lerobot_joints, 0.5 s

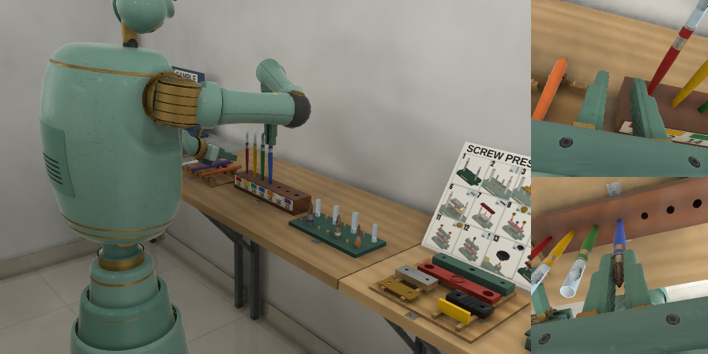R joints 87 11 -76 82 122 -125 -68, 506 -21 193, 1 0 -100, 1 -100 0, 10. L joints 74 39 -115 127 20 -113 -34, 471 148 107, 93 0 -37, 1 -100 0, 23. Torso joints 324. Base. Camera -523 -1304 647, 58 74 -33, 79 -62 1
{"right_j1.pos": 87.3, "right_j2.pos": 11.4, "right_j3.pos": -75.8, "right_j4.pos": 82.3, "right_j5.pos": 121.6, "right_j6.pos": -124.9, "right_j7.pos": -68.3, "right_grip.pos": 9, "left_j1.pos": 73.5, "left_j2.pos": 38.8, "left_j3.pos": -114.7, "left_j4.pos": 127.4, "left_j5.pos": 19.6, "left_j6.pos": -112.8, "left_j7.pos": -33.6, "left_grip.pos": 21, "t1.pos": 323.6, "forward.pos": 0.0, "left.pos": 0.0, "turn_left.pos": 0.0}

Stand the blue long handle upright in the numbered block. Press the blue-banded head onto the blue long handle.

{"right_j1.pos": 87.5, "right_j2.pos": 11.5, "right_j3.pos": -76.0, "right_j4.pos": 82.3, "right_j5.pos": 122.1, "right_j6.pos": -124.9, "right_j7.pos": -68.2, "right_grip.pos": 0, "left_j1.pos": 73.6, "left_j2.pos": 38.8, "left_j3.pos": -114.6, "left_j4.pos": 127.5, "left_j5.pos": 19.7, "left_j6.pos": -112.9, "left_j7.pos": -33.6, "left_grip.pos": 21, "t1.pos": 322.8, "forward.pos": 0.0, "left.pos": 0.0, "turn_left.pos": 0.0}
